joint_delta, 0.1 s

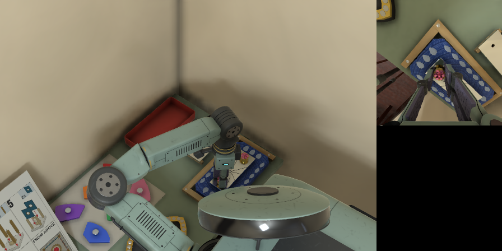R joints -8 110 77 121 66 90 -155, 435 -324 56, 0 0 -100, 64 -77 0, 25. Torso joints 534. Base. Camera -103 618 1559, 37 -53 -76, -81 -58 1

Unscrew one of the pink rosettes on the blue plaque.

R500500500500500500504510 B500500500
